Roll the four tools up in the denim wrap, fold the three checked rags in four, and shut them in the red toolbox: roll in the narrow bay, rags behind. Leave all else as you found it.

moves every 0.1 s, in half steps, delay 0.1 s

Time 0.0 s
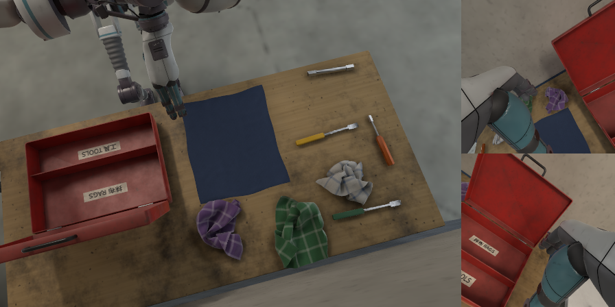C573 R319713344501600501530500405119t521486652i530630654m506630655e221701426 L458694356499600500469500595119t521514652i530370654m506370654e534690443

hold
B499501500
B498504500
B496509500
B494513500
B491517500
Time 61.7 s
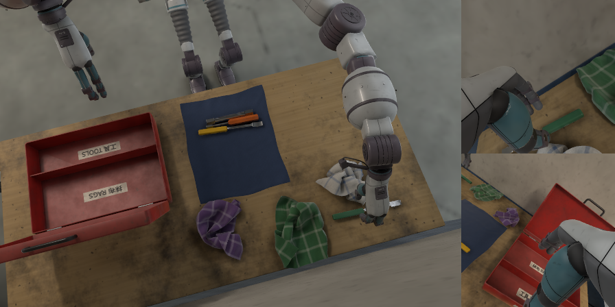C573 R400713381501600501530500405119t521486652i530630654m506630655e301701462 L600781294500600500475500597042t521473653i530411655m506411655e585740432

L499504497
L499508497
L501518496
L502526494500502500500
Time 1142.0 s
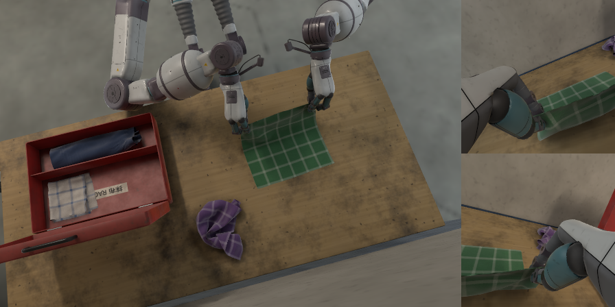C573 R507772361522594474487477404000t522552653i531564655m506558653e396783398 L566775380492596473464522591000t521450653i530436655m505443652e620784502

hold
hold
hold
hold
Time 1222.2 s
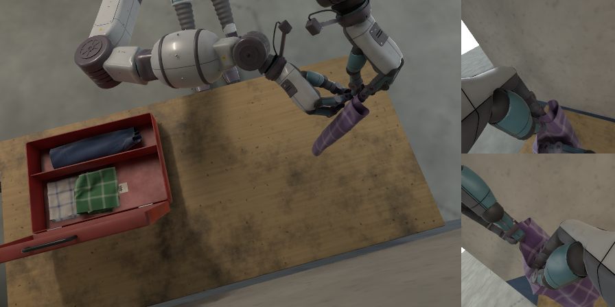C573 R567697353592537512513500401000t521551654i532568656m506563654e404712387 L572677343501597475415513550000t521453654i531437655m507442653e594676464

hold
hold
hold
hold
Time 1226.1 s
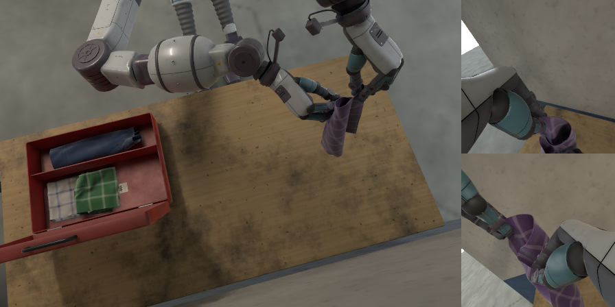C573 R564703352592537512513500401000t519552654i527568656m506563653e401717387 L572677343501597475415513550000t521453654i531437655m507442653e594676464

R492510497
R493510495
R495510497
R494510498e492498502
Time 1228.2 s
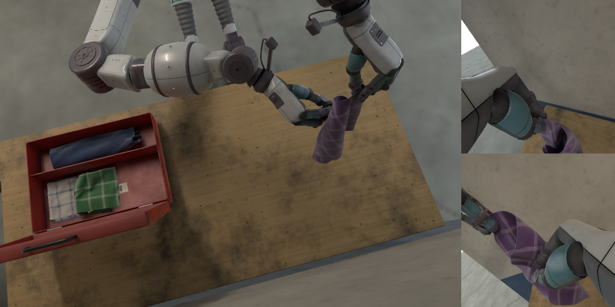C573 R560708350592537512513500401000t519552654i527568656m506563653e397720387 L572677343501597475415513550000t521453654i531437655m507442653e594676464

R475502480498504511500 L507514497500512500500
R468502473497506518500 L511522495502518501500
R459504464497506522500e482462509 L513528495502522501500
R454502461497508525500e482456512 L515532493502526501500
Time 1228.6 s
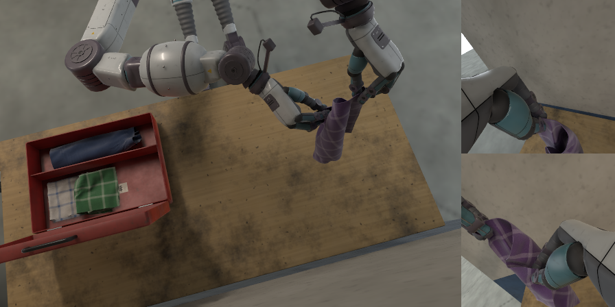C573 R556709347589544509510500401000t519552654i527568656m506563653e395717388 L573679342499597476419513557000t521453654i531437655m507442653e597679465

R449504458497508525500e482458512 L516532494502526501500
R450502460496510527500 L515532493501526503500
R451506459496510527500 L516536491501526503500
R454500458496510527500 L514532490501526503500
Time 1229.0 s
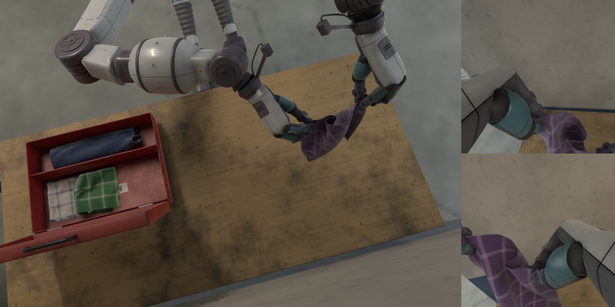C573 R546711338581559503505498400000t519552654i527568656m506563653e391709390 L576686341494597478430512570000t521453654i531437655m507442653e603685468

R457500463496508527500 L513534492502524501500e520524509
R464500468498508528500 L510532492502520501500
R470496472498510528500 L506532492502518501500
R474494475500510529500e526454508 L504536491502514501500
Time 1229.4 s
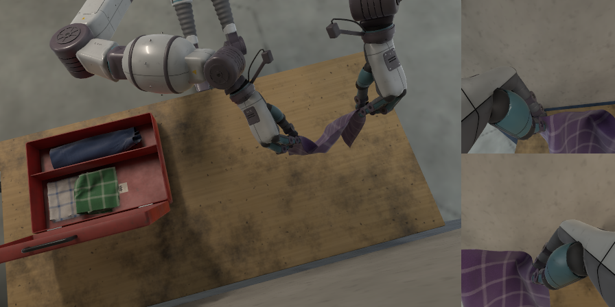C573 R536711330569572497499496400000t519551654i527568656m506563653e391703392 L578692339490597480443511581000t520453654i531437655m507442653e607690469

R477496477500510529500 L504536491503512499500
R479496478500510529500 L504536491501512498500
R479496478501510527500 L501534491501512498500
R480492476501510527500 L501536491500512500500
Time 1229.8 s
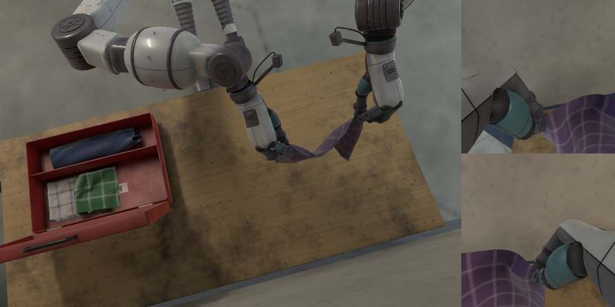C573 R531711325553584492493495400000t519551654i527568656m506563653e396695393 L579700337488598482451510587000t520453654i531437655m507442653e609695469

R480496476500510529500 L501536491503512499500e506516499
R480496476500510529500 L504534491503512499500e504510501
R482496480499508526500 L503532492501512498500
R483498483500508522500 L502528494500510500500
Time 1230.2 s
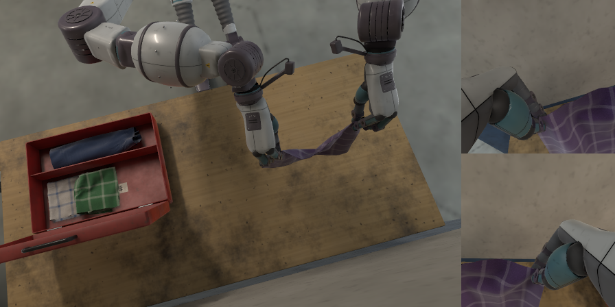C573 R526711319535593489487493401000t519551654i527568656m506563653e404689394 L579707335488598485459509591000t520453654i531437655m507442653e610699469

R489498488499506516500 L501520496500506500500
R493498493499504512500 L501510496500504500500
hold
R498500499
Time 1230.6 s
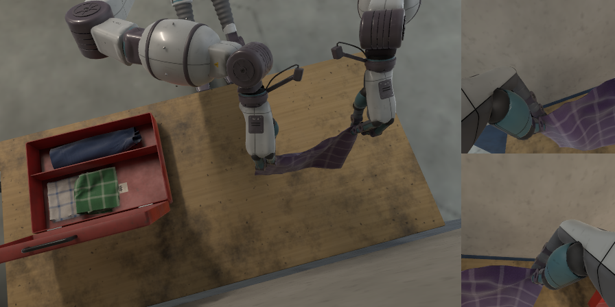C573 R523710317523596488484491402000t519551654i527568656m506562653e409686395 L579711334487598486463509593000t520453654i531437655m507442653e611701469

hold
hold
hold
hold
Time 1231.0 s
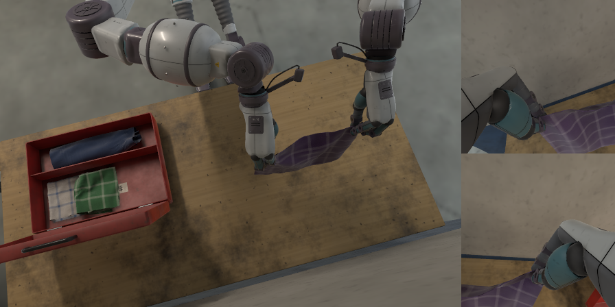C573 R522710316523597487484491402000t519551654i527568656m506562653e410686395 L579711334487598486464509593000t520453654i531437655m507442653e611701469

hold
hold
hold
hold
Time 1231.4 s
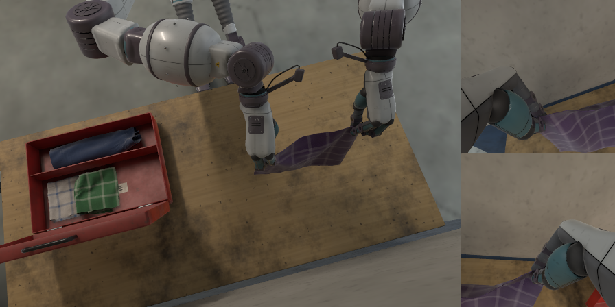C573 R522710316523597487484491402000t519551654i527568656m506562653e410686395 L579711334487598486464509593000t520453654i531437655m507442653e611701469

hold
hold
hold
hold
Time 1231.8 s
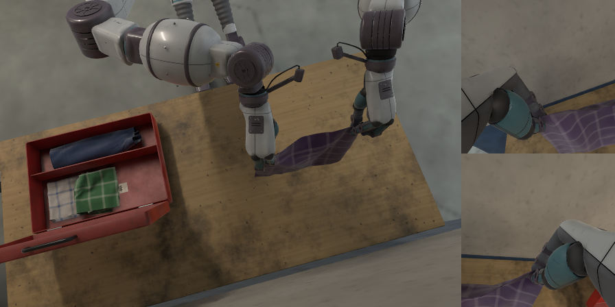C573 R522710316523597487484491402000t519551654i527568656m506562653e410686395 L579711334487598486464509593000t520453654i531437655m507442653e611701469

hold
hold
hold
hold
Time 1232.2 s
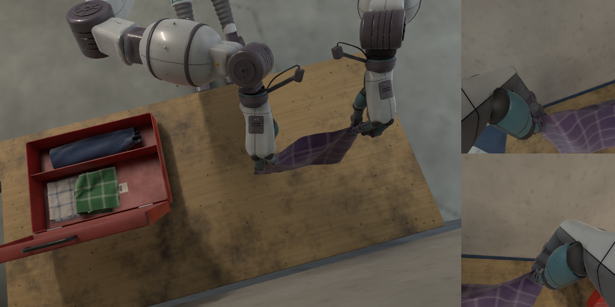C573 R522710316523597487484491402000t519551654i527568656m506562653e410686395 L579711334487598486464509593000t520453654i531437655m507442653e611701469

hold
hold
hold
hold
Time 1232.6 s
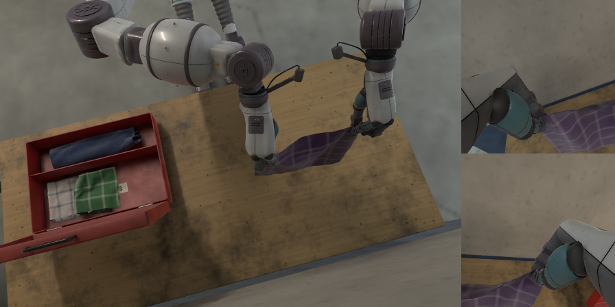C573 R522710316523597487484491402000t519551654i527568656m506562653e410686395 L579711334487598486464509593000t520453654i531437655m507442653e611701469

hold
hold
hold
R499504497 L501506498
R500512493 L502512494
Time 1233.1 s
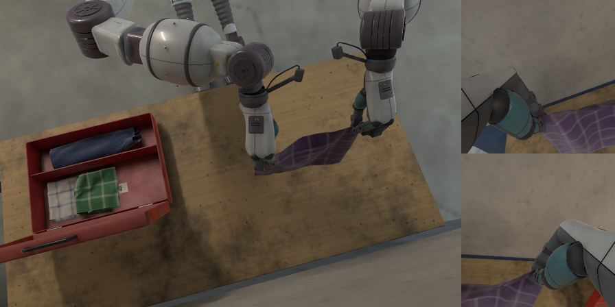C573 R522710316523597487484491402000t519551654i527568656m506562653e410686395 L579711334487598486464509593000t520453654i531437655m507442653e611701469

R499524484497498501500e497506498 L505524486498500499500
R499534477 L506534480497500498500
R498542472494498501500 L509546477496500499500
R498550472494498501500 L509548477494500498500
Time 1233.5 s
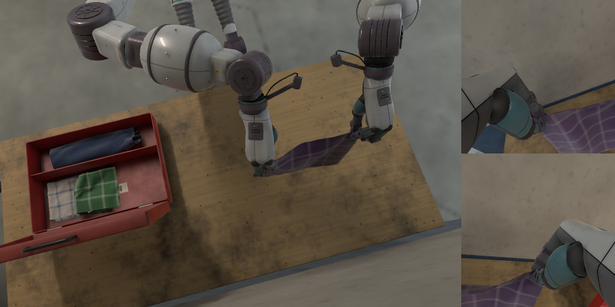C573 R522717312522596486485489402000t519551654i527568656m506562653e409689394 L580718331488598484464511593000t520453654i531437655m507442653e611705468

R496552481494498501500 L507552483494500498500e509524501
R495550494493498500500 L503548495492500497500e515520513
R492546512490498500500 L496546512492500497500
R491546528490498500500e470512498 L492548529492500497500
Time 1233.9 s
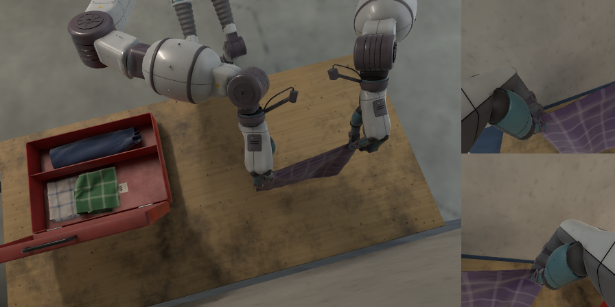C573 R521727310522596481487484402000t519551654i527568656m506562653e406694392 L581728329490597479464516592000t520453654i531437655m507442653e614710470

R491544535492500502500e470506501 L489544536491502499500
R489542541492500502500e470506501 L488544543491502499500
R489542544493500503500e470510501 L487544544494500498500
R487540544494500501500e473510501 L487540544494500498500
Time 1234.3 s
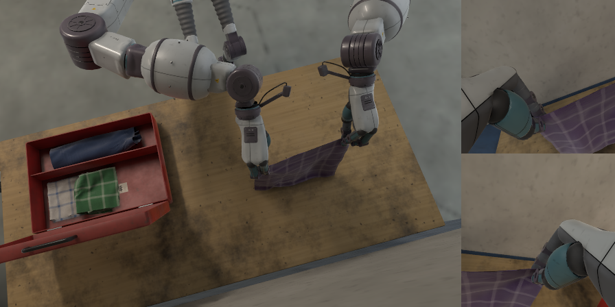C573 R519735317522595476487478403000t519551654i527568656m506562653e401695393 L579736336491596474465521591000t520453654i531438655m507442653e619714476

R487540544e474508502 L485538546
R487538544497500501500 L487538547497500498500
R490538546496500502500 L487538547497500498500
R489540548496500502500 L487540547496500499500
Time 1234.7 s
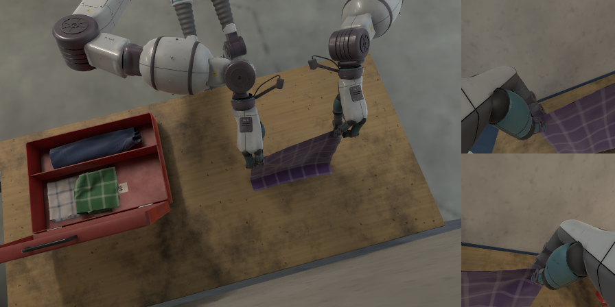C573 R516744327521594472487474404000t519551654i527568656m506562653e394697393 L576745346493595470465526590000t520453654i531438655m507442653e625720486

R487538547496500502500e482506502 L488538545
R487538544496500502500e484506501 L488540545498500499500
R488538545496500502500e487506501 L487538547497502498500
R488540545497500501500e486512500 L485540546497502498500
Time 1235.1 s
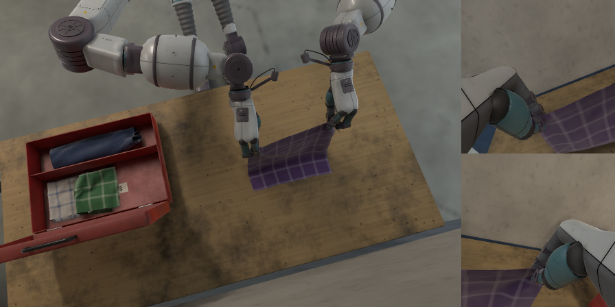C573 R514751335520593469487471405000t519551654i527568656m506562653e391699393 L574752354494594468465528589000t520453654i531438655m507442653e628723492

R488538545e486512500 L488538545
R487540544e491514499 L487538544
R487540544504500501500e491514499 L488538545503500502500
R489540544e491512499 L488540545505500503500
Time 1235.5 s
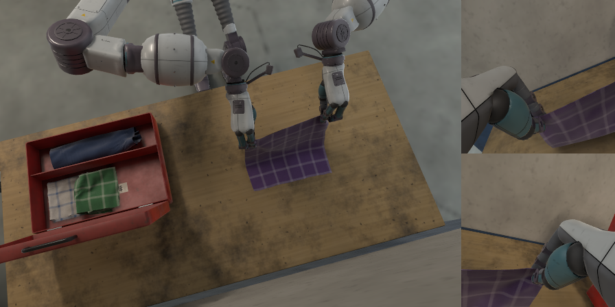C573 R511759344521592468487470405000t519551654i527568656m506562653e388701393 L571760363495594466466530589000t520453654i531438655m507442653e631727499

R488538543507500500500 L489540544506500502500
R489538544507500500500 L488540543508500503500e505502521
R488540543508500498500 L489540544508500503500
R488540543507500500500 L488536543506500502500
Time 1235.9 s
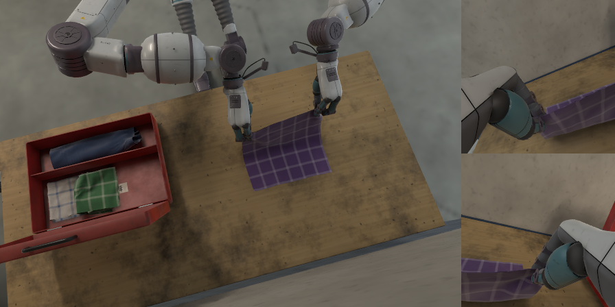C573 R509767354521594472487474404000t519551654i527568656m506562653e386704393 L569768373493595470465525590000t520453654i531438655m507442653e633729504

R490538539507500500500 L490538539506500502500
R493530534e498508499 L493530532506500502500
R494522523504500501500 L496522524
R495512514 L496514517
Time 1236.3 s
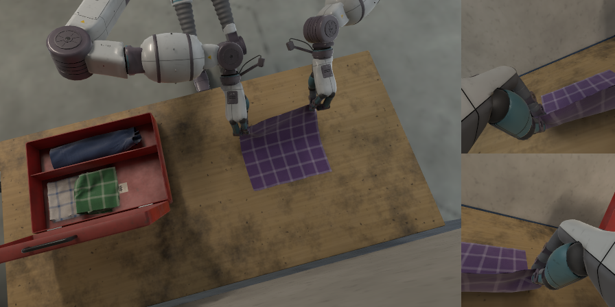C573 R506774362521595476487478403000t519551654i527568656m506562653e385708392 L566775381492596474464522591000t520453654i531438655m507442653e634731509

R498506506 L497506508502500501500
hold
R500500500
hold
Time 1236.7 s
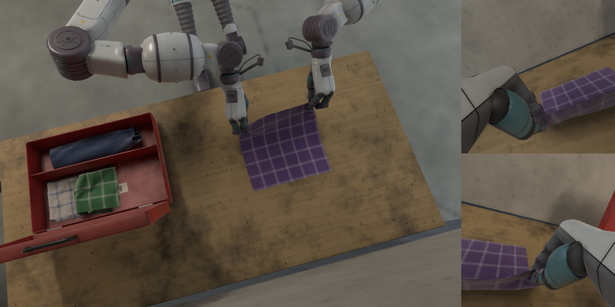C573 R506775363521595476487479403000t519551654i527568656m506562653e385708392 L566776382491596474464521591000t520453654i531438655m507442653e634732510

hold
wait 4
R501502496503498499500 L501502496503502499500
R501504491506498502500 L502502489506502499500
R504506481509494504500 L505504479509502501500
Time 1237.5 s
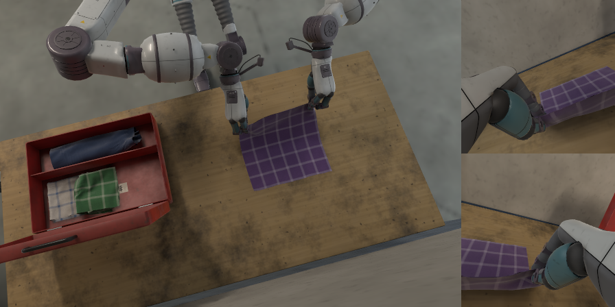C573 R506775362521595479488481403000t519551654i527568656m506562653e384708392 L566776381491597476465519592000t520453654i531438655m507442653e634731509

R507506473513492506500 L506508470513504502500
R508510467517488507500 L509510462518506503500e490486462
R511510464520486509500e504498498 L511512456519506501500e485484451
R508512460520486509500e508496498 L512512455519506501500e484488450
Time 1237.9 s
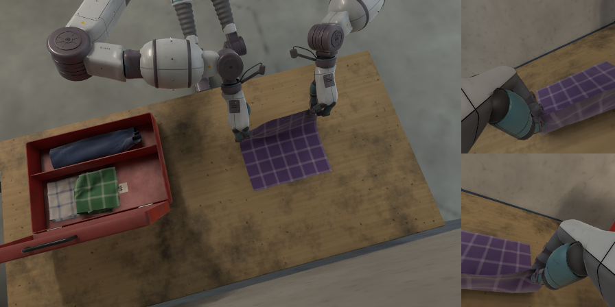C573 R508777357518598489495490401000t519551654i527568656m506563653e384709392 L568778376489598486468510594000t520453654i531437655m507442653e633730504

R510510458520488506500e514496497 L512512455520504502500e482488449
R508518460521490505500 L512516457519502504500
R510516458519490504500 L510516454519502504500
R508518460518492503500 L510518454518502505500
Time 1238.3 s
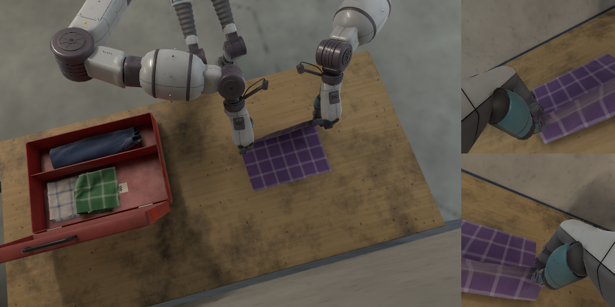C573 R509780350512599505504505400000t519551654i527568656m506563653e387709391 L570781367487599500470496595000t520452654i531437655m507442653e629728493

R510518458519492501500 L510518454518500505500
R508520460519492501500 L511518456517500504500
R510518458519492501500 L512520455517500504500
R508520460519494501500e528516490 L513520456519500504500e466498440
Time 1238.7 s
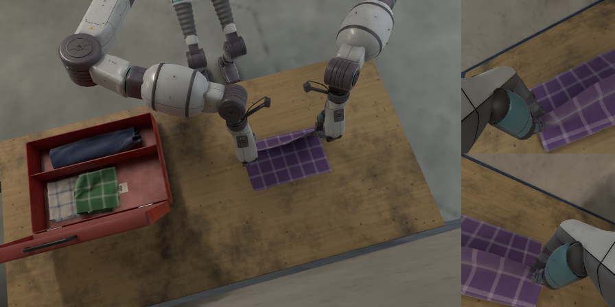C573 R511784342510598519509518402000t519552654i527569656m506563653e391713390 L572785358483598513471482594000t520452654i531437655m507442653e624728482

R510520458519494501500e533516491 L513520453521498505500e463496441
R510520458519494501500e538518490 L510518454520500506500
R510520458520496502500 L512520455520500506500
R511520456522496503500 L512520455519500504500
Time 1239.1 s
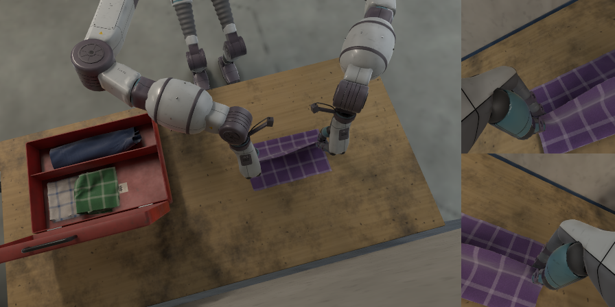C573 R514788333507593535513534407000t519552654i527569656m506563653e400718387 L574789349478593529473465590000t520452654i531437655m507442654e614729466

R511520456522498503500 L512518455519500504500
R510524458520498502500 L512522455519500504500
R508522460518498503500 L511522456518500505500
R508522464515498503500 L509522462517500504500
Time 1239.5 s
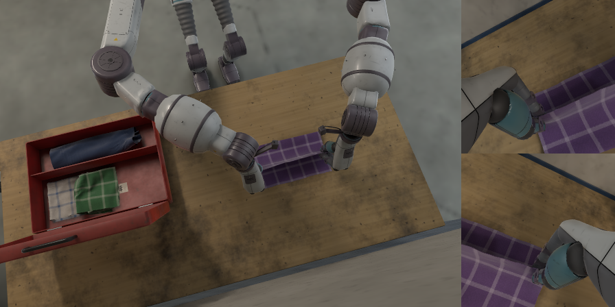C573 R516791326505588548514547413000t519552654i527569656m506563653e409723386 L576792341475588541474453585000t520452654i531437655m507442654e606731456

R508520471513500502500 L507520468512500504500
R506516480509500501500 L506514477509500501500
R504508488504500501500 L504510488
R502504494
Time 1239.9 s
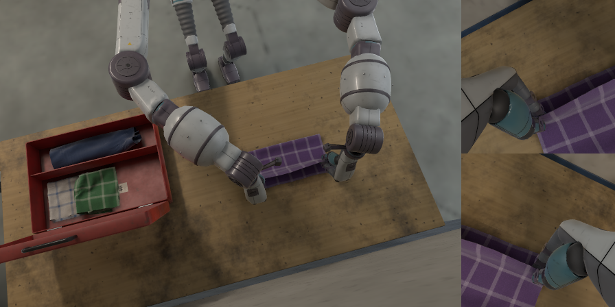C573 R517795320504583555514555417000t519552654i527569656m506563653e420728385 L578796335472583548476445580000t520452654i531437655m507442654e595734445

hold
R500500500
hold
hold
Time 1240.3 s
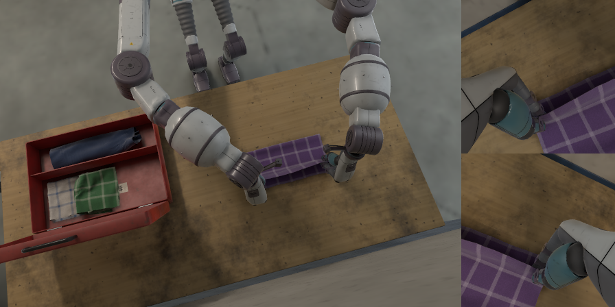C573 R517795320504583555514555417000t519552654i527569656m506563653e422729385 L578796335473583548475446580000t520452654i531437655m507442654e594734444

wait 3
Rt506530487i502478490m500493496 Lt504470487i498520491m499506496
Rt504512494i502491495m500503499 Lt503486494i499506497m499495499
Rt502492499i501505499m500512501 Lt502505499i500489501m499487501
Rt501484500i499510499m500515501 Lt502513500i501485500m500482501
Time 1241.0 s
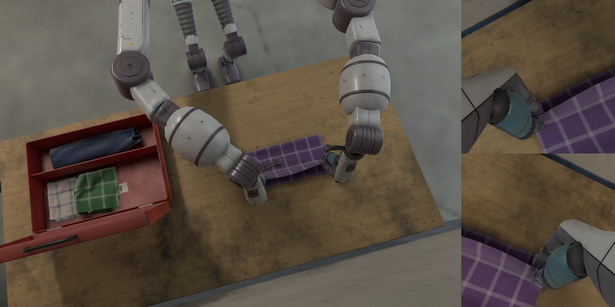C573 R517795320504583555514554417000t521552653i531569656m506564653e422729385 L578796335473583548475446580000t519451653i529436655m506441653e594734444

Rt501482501i500511500m500514502 Lt502515501i500482500m500482501
Rt500489501m500507501 Lt500510501i500490499m500489501
Rt500497500i500502500m500502500 Lt500503500i500498499m500496500
Rm500499500
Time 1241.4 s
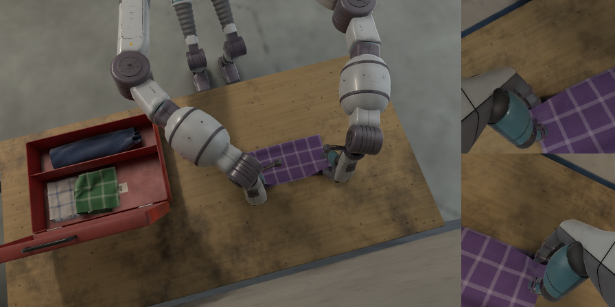C573 R517795320504583555514554417023t521536653i530580655m506580655e422729385 L578796335473583548475446580024t521464653i530419655m506420654e594734444

Lt500499500m500501500
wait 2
R499500497 L501500496
R503498492 L503498492
R503498485497500501500e516492501 L506498485e484492489
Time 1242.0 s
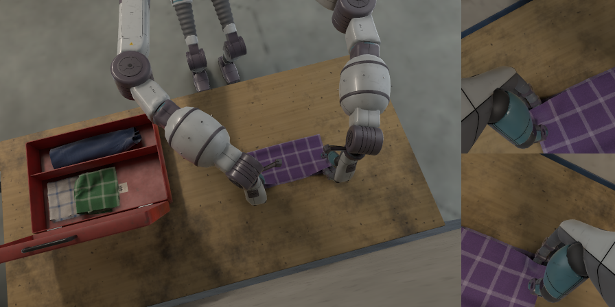C573 R517795320504583555514554417022t522536653i530579655m506579655e422729385 L578796335473583548475446580022t522463653i530420654m506421654e594734444

R505498479 L508498478497498501500
R505494475494500501500 L507494473494498498500
R507494473493500500500 L509494472492498497500
R505488472489500498500 L512488472491500496500
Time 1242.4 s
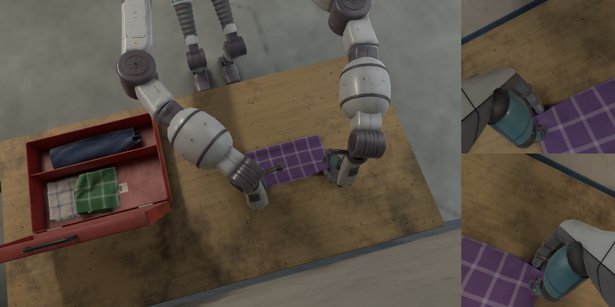C573 R518795315503585553514552416022t522536653i530579655m506579655e426728385 L579795330472585546474448581022t522463653i530420654m506421654e590733441

R502484472487500498500 L513484475488500496500
R499476477484500499500 L511474481485500494500
R497468483482500497500 L512468489482500495500
R493458493478500497500 L512458496480500494500
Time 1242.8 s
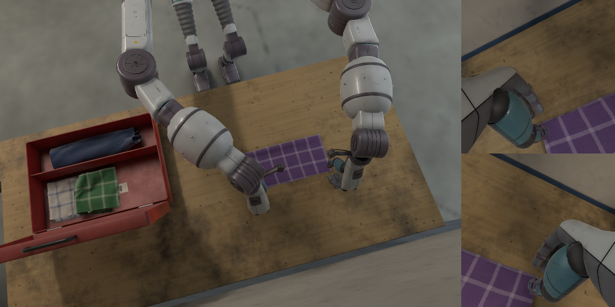C573 R519791309504589545514544411022t522536653i530579655m506579655e426726385 L582792325475589538473456585022t522463653i530420654m506421654e589732441

R491450499476500496500e443458502 L511452505477500494500e553474546
R489446505473500496500e438452506 L508446510474500492500
R488446506475500495500 L508448513476500493500
R493466507485500497500 L505466511483500496500
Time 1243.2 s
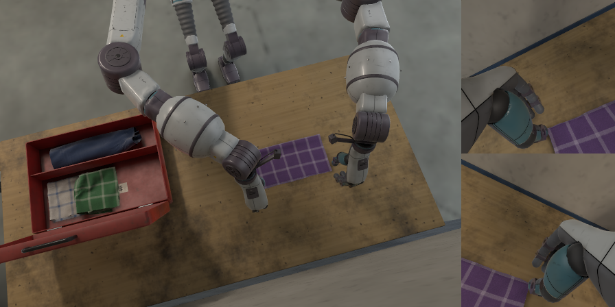C573 R517781308507595529515528405022t522536653i530579655m506579655e416718386 L584782325481595523471472591022t522463653i530420654m506421654e599727449

hold
R501504496500500500500
hold
R500500500
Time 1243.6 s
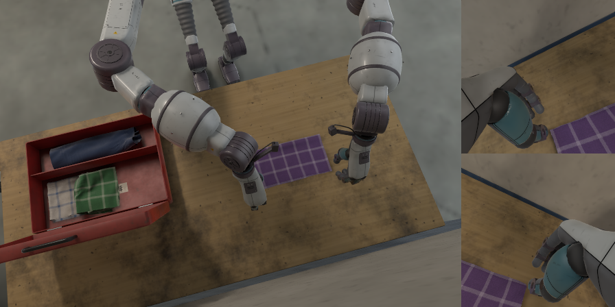C573 R516779309508597524516523404022t522536653i530579655m506579655e411716386 L585780326482597518470477593022t521463653i530420654m506421654e604726454

hold
hold
R500500500 L500500500
R500500500
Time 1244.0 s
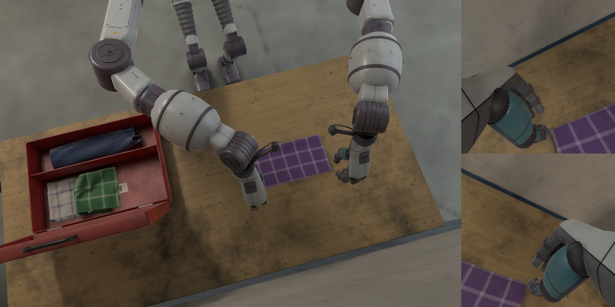C573 R516778309508597524516523404022t522536653i530579655m506579655e411716386 L585779326481597518470477593022t522463653i530420654m506421654e604726454

L500500500
hold
hold
hold
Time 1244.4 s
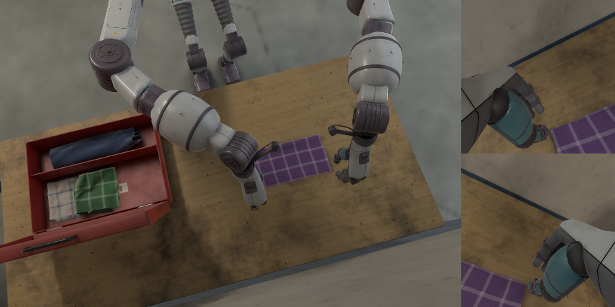C573 R516778309508597525516523404022t522536653i530579655m506579655e411716386 L585779326481597518470477593022t521463653i530420654m506421654e604726454

R499484504493504500500t500496500i500504500m500504500 L507482507491500499500
R499468512484510499500t500493500i500507500m500508500 L513464516483500496500
R504462519482516502500t500490500i500510500m500510500 L524456529479500495500
R512472525487522505500t500489500i500511500m500511500e508464506 L529464532483502496500e543488554
